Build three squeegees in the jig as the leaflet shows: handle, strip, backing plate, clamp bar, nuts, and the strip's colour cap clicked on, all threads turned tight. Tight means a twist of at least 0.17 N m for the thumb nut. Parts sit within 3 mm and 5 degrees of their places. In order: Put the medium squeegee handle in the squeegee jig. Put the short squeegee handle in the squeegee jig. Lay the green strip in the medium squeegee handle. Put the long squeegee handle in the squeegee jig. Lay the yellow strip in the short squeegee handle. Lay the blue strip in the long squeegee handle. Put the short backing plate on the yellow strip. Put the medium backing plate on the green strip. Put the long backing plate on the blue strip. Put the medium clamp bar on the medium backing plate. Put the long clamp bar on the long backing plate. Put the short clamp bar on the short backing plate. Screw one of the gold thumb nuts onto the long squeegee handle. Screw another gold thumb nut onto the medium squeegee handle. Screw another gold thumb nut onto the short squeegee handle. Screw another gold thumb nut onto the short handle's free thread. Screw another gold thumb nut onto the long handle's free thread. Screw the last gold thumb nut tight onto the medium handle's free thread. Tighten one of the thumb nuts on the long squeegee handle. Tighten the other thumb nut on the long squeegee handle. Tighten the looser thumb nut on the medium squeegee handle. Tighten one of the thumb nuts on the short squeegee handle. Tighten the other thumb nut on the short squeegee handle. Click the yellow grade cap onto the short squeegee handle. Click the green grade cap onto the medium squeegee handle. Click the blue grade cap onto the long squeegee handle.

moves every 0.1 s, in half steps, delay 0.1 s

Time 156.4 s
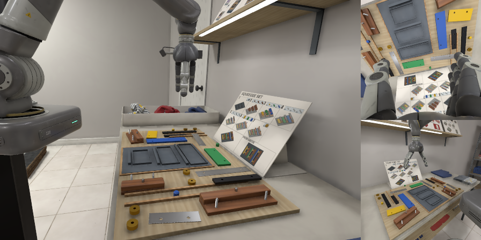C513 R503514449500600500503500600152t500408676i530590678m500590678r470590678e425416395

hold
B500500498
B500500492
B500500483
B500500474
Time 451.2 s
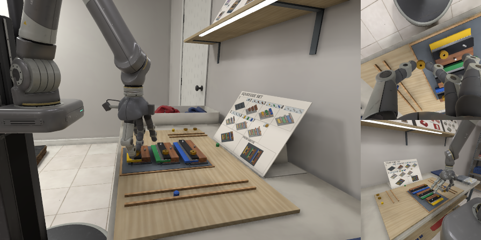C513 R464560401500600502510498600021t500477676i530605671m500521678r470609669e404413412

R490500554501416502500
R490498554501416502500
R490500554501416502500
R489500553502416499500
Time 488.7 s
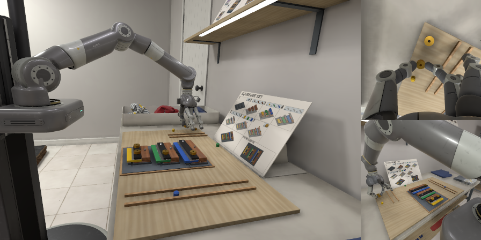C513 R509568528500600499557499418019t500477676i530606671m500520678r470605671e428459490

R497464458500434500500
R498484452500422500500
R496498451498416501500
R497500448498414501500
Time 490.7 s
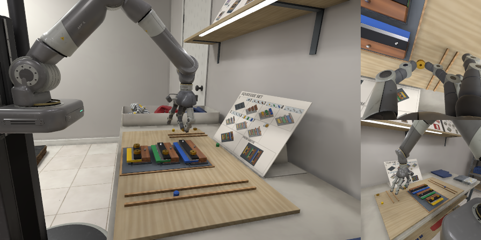C513 R506560474499600502443498582019t500477676i530606671m500520678r470606670e436432437

R495500449500414500500e501496460
R495500449500414500500e497496462
R497498455500424500500
R497500462498438501500
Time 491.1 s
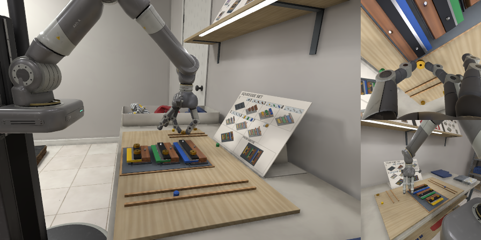C513 R505560463498600501404498528019t500477676i530606671m500520678r470606670e436431427

R498502470498448501500e504502465
R498508480500462500500e510510456
R499518486500478500500e513516461
R500518493500490500500e512514476
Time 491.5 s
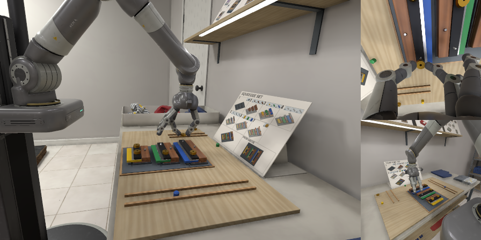C513 R504561456498600500401498488019t500477676i530606671m500520678r470606670e437432419

Re504504492
R500500500
hold
hold
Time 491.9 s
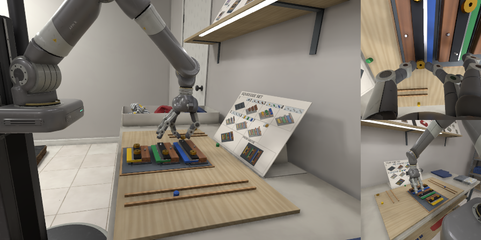C513 R504563455498600500401498483019t500477676i530606671m500520678r470606670e438434416

hold
hold
R500500500500498500500
hold
hold
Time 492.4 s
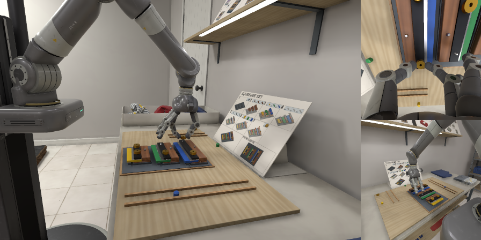C513 R504563455498600500402498482019t500477676i530606671m500520678r470606670e438434416

R500504500
R500510503m500495499e507508493
R500512503i500501500r500501500e509510486
R500510500i500501499e508510487
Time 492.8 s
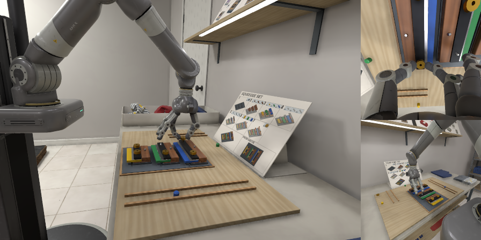C513 R504565455498600500402498482019t500477676i530606671m500520678r470606670e439435415

Ri500502499r500502499
hold
Ri500502499r500502499
Ri500501499r500502499
R500500500500510500500i500501499
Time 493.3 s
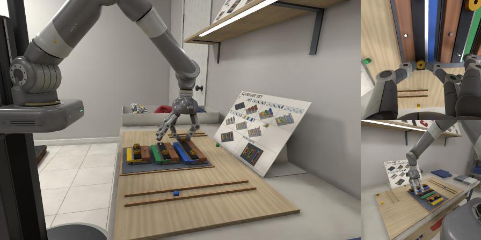C513 R504566455498600500402498482019t500478676i530608669m500520678r470608669e440436413

R500500500501550502500r500501499
R502500499501590502500
R500500497501608502500
R500500497501612502500
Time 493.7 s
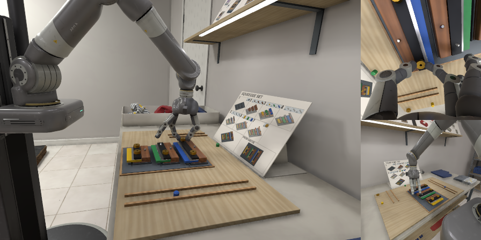C513 R504566455497600501402497519019t500478676i530609669m500520678r470609668e440435416

R500500497501612502500
R500500497501610502500
R499500498501608502500
R499500498501606502500
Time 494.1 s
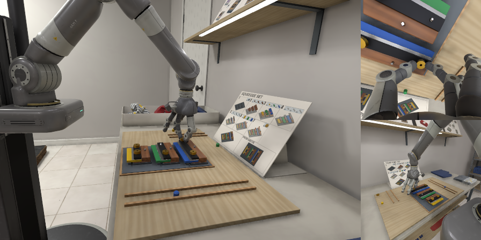C513 R505566455498600504451495587019t500478676i530609668m500521679r470610668e437432421

R499500498500606500500
R499500498500606500500
R499500498500606500500
R500500500500606500500
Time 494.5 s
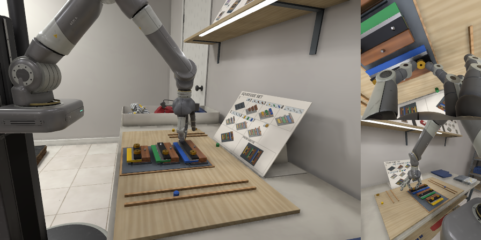C513 R504566455502600505531495595019t500478676i530609668m500521679r470610668e434430428

R498500501500606500500
R498500501500604500500
R500500500500604500500
R500500500500604500500
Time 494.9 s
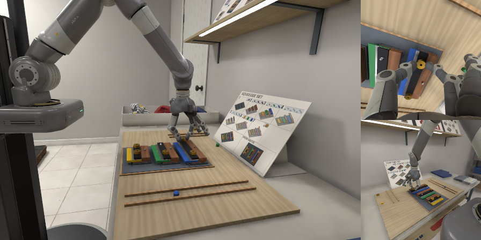C513 R504566455505600502591495542019t500478676i530609668m500521679r470610668e431428438

R498500501498606501500
R500500500498610501500
R500500500499610498500
R500500500499610498500
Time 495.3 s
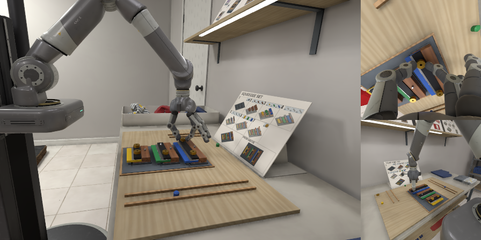C513 R504566455504600498592496461019t500478676i530609668m500521679r470610668e429429448

R500500500500610500500
R501500502500610500500
R501500502500612500500
R500500500500612500500
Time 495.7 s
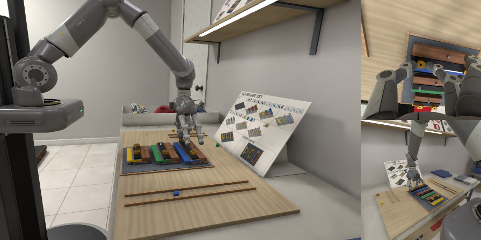C513 R504566455501600495531495405019t500478676i530609668m500520679r470610668e428432459

R500500500500610500500e496526550
R500500500500610500500
R503500500499610498500
R502500499500610500500
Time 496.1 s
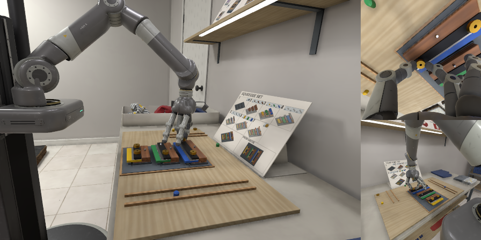C513 R504566455497600496447495415019t500478676i530609668m500520679r470610668e428438469

R502500499500610500500
R502500499500610500500
R502500499500612500500
R500500497500612500500
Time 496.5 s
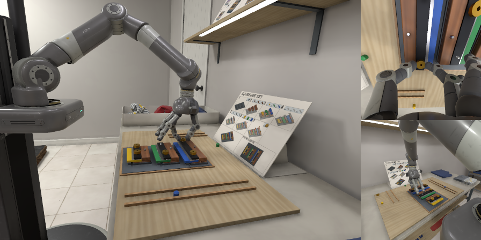C513 R505566455495600500401495485019t500478676i530609668m500521679r470610668e427444478

R499500498500594500500
R499500498500564500500
R500500500500546500500
R499500498500542500500
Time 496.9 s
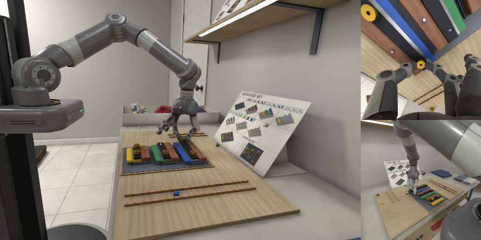C513 R505566455496600503415495552019t500478676i530609668m500521679r470610668e426451486

R499502498501540502500e497552544
R499502498501536502500e494584564
R501500502500520500500
R500500500e498522514
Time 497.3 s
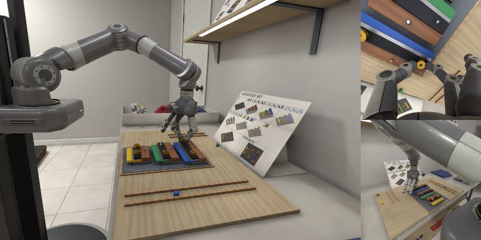C513 R505566455497600504435495576019t500478676i530609668m500521679r470610668e425462495

R500500500500500500500e499508506
hold
hold
Rt500502499i500501500m500496498
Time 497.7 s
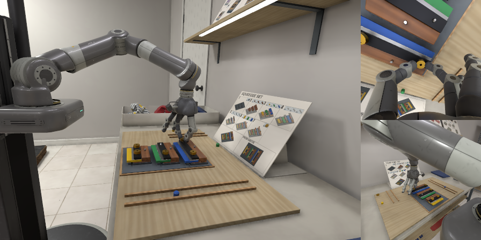C513 R505566455497600504437495578019t500478676i530609668m500520679r470610668e424464496

Rt500501500i500501500m500499500
Rt500499500i500499500m500501500
Rt500498500m500502500
Rt500496500m500504500
Rt500495500i500502499m500505500r500501499
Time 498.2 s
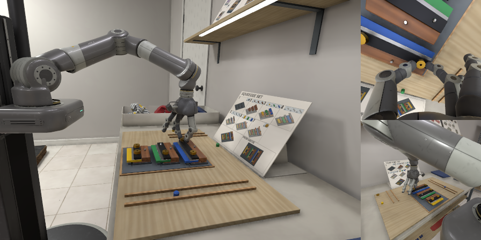C513 R505566455497600504437495578023t500476676i530608669m500522679r470610668e424464496

Ri500508495r500508495
Ri500510493r500511492
Ri500511492m500500499r500510492
Ri500509493r500506495
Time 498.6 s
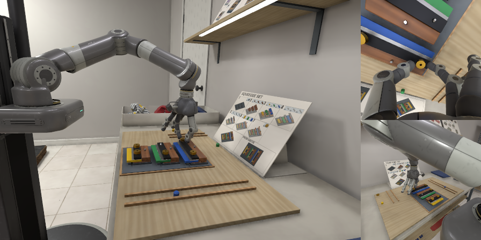C513 R505566455497600504437495578031t500472676i530616663m500527679r470619662e424464496

Rr500508493
hold
Ri500502498r500503497
hold
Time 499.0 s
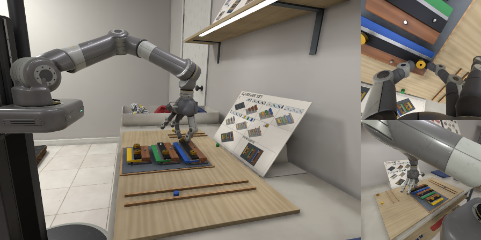C513 R505566455497600504437495578031t500472676i530623658m500526678r470625657e424464496

Ri500501499
R499500498500490500500r500503497
R499500498500448500500
R500500500500408500500
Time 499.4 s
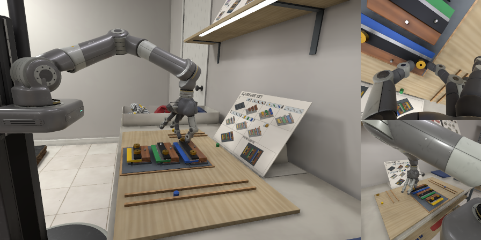C513 R504566455497600504430495572031t500472676i530625657m500526678r470621660e424464496

R500498500500392500500
R500498500500388500500
R500500500500388500500
R499500498500390500500
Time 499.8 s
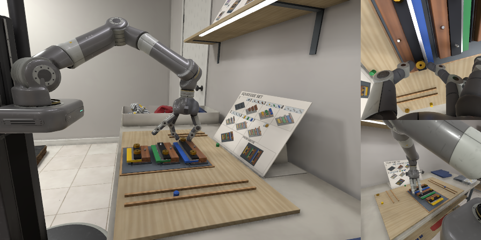C513 R504566455495600500400495496031t500472676i530625657m500526678r470622659e426454488

R498500501500390500500
R498500501499390498500
R500500500499390498500
R500498500500390500500
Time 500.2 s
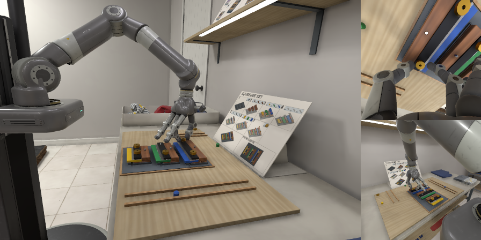C513 R504566455497600496438495422031t500472676i530625657m500526678r470622659e426445480

R499498498500390500500
R499500498500390500500
R500500500500390500500
R500498500500390500500
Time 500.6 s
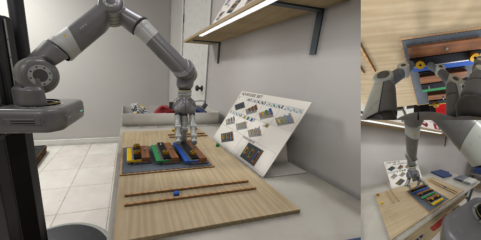C513 R504566455501600495519495402031t500472676i530625657m500526678r470622659e426437470

R499498498500390500500
R499500498500390500500
R500500500500390500500
R500500500500390500500
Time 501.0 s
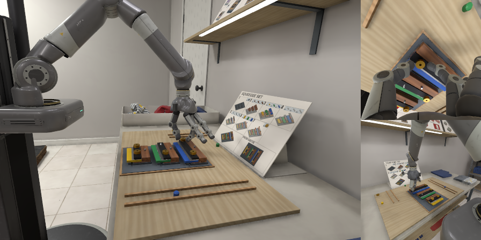C513 R504566455504600497587495451031t500472676i530625657m500526678r470622659e427432458

R499498498500392500500
R499500498500394500500
R500500500501394502500
R500500500501394502500
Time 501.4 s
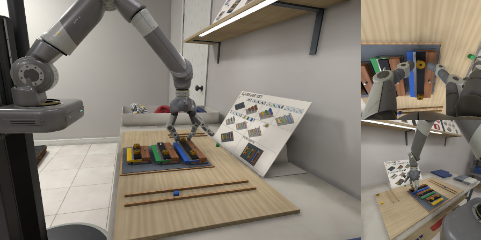C513 R504566455505600501595495532031t500472676i530625657m500526678r470622659e429429447

R502500499500394500500
R499500498500394500500e511502465
R500500500500396500500
R500500500500396500500
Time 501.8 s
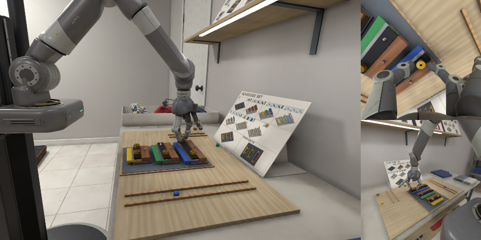C513 R504566455502600504540495591031t500472676i530625657m500526678r470622659e432429437

R502500499500396500500
R502500499500394500500
R500500500500392500500
R500500500500392500500
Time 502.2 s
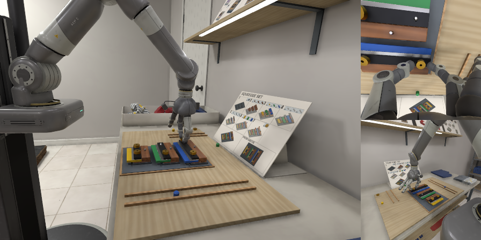C513 R504566455498600505460495592031t500472676i530625657m500526678r470622659e435431429

R500500500500390500500
R500500500500390500500
R500500500498408501500
R500500500498436501500
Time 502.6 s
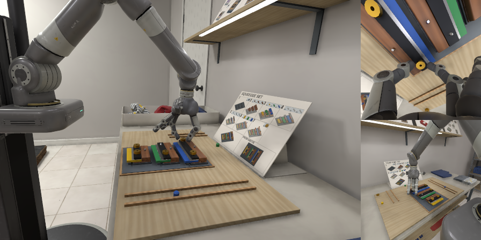C513 R504566455495600502405495532031t500472676i530625657m500526678r470622659e438433422

R501500502500452500500
R498502501500456500500
R498502501500456500500
R500500500500468500500e507510473
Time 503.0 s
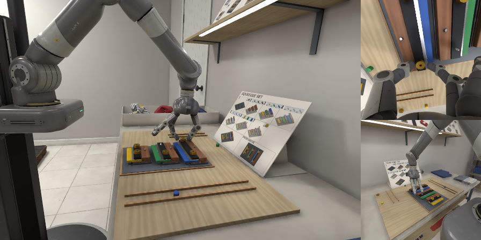C513 R504566455495600499400495493031t500472676i530625657m500526678r470622659e440435420

hold
hold
hold
hold
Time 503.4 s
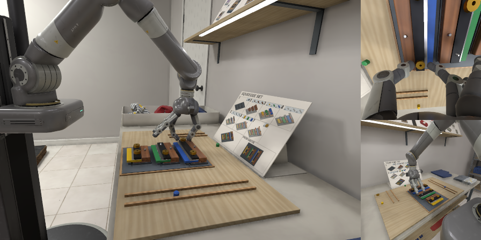C513 R504566455495600499402495483031t500472676i530625657m500526678r470622659e441436416

Rt500501500r500503497
Rt500506500m500495500
hold
Rt500506500r500503497
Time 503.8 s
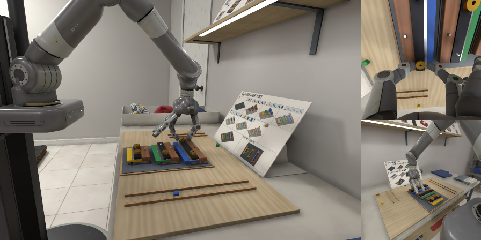C513 R504566455495600499402495483026t500474676i530625657m500524678r470622660e441436416

Rt500506500m500495500
Rt500500499m500495500
Rt500502499m500499500
Rt500504498i500496503m500496498r500502498
Ri500493506r500499500
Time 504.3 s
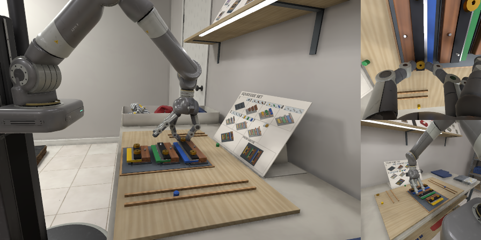C513 R504566455495600499402495483020t500476676i530625657m500520678r470621661e441436416

Rt500505499i500493506r500498501
Ri500493505r500499501
Ri500493505r500501499
Ri500494504
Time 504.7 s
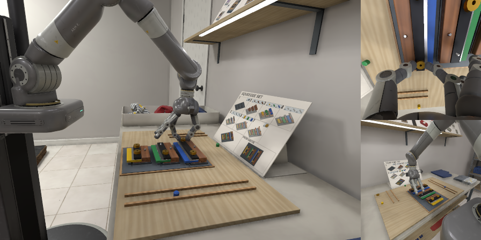C513 R504566455495600499402495483019t500477676i530616664m500520678r470615665e441436416

hold
R499500498500530500500r500498501
R499500498501576502500i500498501r500496503
R497500500501602502500
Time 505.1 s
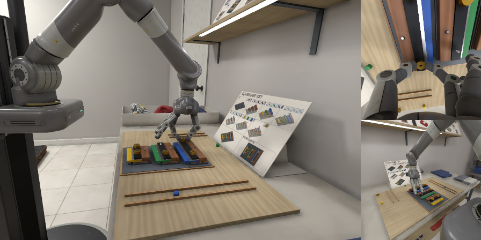C513 R504566455495600500400495501019t500478676i530612667m500520678r470615665e440436417

R500500500500610500500r500496503
R500500500500612500500
R500500500500608500500
R498498501500606500500
